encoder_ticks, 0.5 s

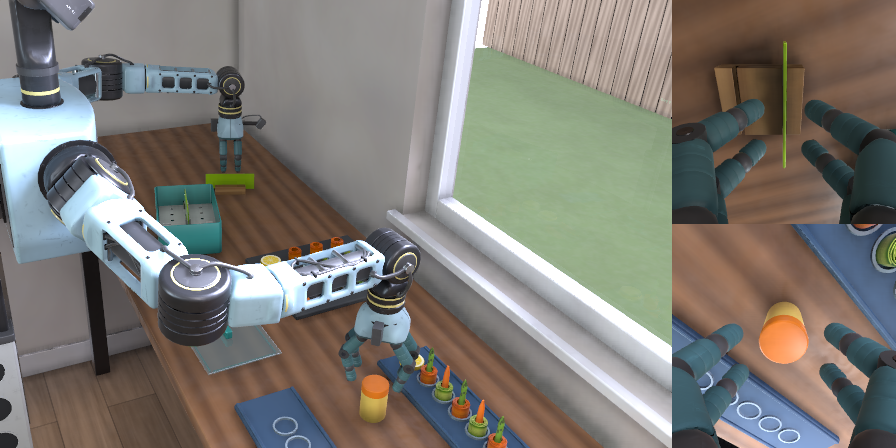R joints 44 77 -45 87 81 -90 51, 448 -493 91, 0 1 -100, 71 -70 -1, 60, tips 19 -38 131, 19 38 131, -19 38 131, -19 -38 131. L joints 77 56 -81 69 -96 86 -98, 548 408 81, 0 0 -100, -35 -94 0, 29, tips 18 23 131, 19 -23 131, -19 -23 131, -19 23 131. Torso joints 723. Base. Camera -103 -1266 856, 45 76 -47, 88 -48 6
2553,2926,1540,3038,2974,1025,2624,60,19,-38,131,19,38,131,-19,38,131,-19,-38,131,2929,2684,1124,2830,959,3025,933,29,18,23,131,19,-23,131,-19,-23,131,-19,23,131,723,0,0,2048

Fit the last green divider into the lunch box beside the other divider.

2553,2926,1540,3038,2974,1025,2624,60,19,-38,131,19,38,131,-19,38,131,-19,-38,131,2896,2677,1117,2819,954,2984,931,16,18,16,131,19,-16,131,-19,-14,131,-19,14,131,723,0,0,2048
